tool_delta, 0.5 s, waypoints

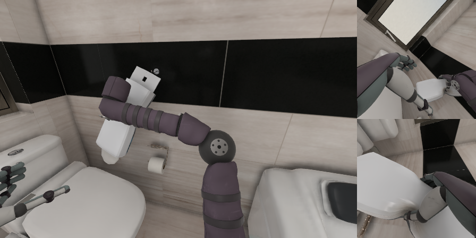R -257 252 658, 22 72 66, -86 -17 48, 94, tips 17 1 141, 21 110 139, 3 109 140, -13 108 135, -28 112 118. L -311 251 231, 27 4 96, 94 20 -27, 114, tips 15 24 137, 21 -109 141, 4 -109 141, -13 -110 136, -28 -111 118. Head -39 24. Camera 1232, 0 41 91, 100 0 0

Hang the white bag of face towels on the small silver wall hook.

R429554440474505528485t497516499i500493501m501494500r501496500l500495503 L500500500500500500500
